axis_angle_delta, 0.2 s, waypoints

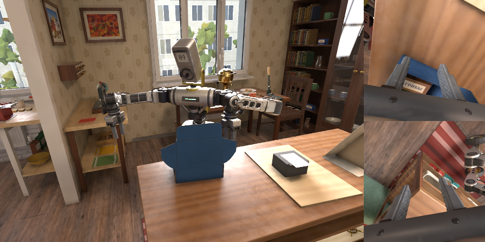R 476 -313 164, 0 9 -100, -100 -1 0, 50. L 364 289 156, 0 0 -100, 75 66 0, 50. Base. Camera 1354 395 636, -88 -33 -36, -33 94 -4

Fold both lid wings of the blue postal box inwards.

right position: 0.0 0.0 0.0
left position: 0.0 0.0 0.0
base: 0.0 0.0 0.2
